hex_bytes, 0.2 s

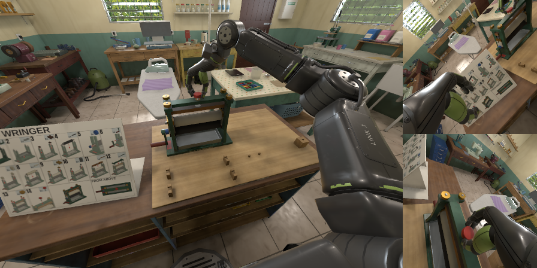R -14 241 508, 0 100 0, -86 0 52, 29, tips 15 25 125, 24 69 125, 6 70 125, -10 40 66, -21 39 59. L -407 187 145, 1 100 0, 1 0 -100, 40, tips 14 -20 124, 24 -74 126, 7 -75 125, -10 -40 66, -22 -40 59. Base. Head -16 42. Camera 527, 0 67 74, 100 0 0

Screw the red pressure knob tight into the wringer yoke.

80080080080180281DDE380F88E7D47F37CD7EE7FF7C77E18017FF7E78078027ED7FF7FB80280080080095B800800800800800800800800800800800800800800800800800800800800
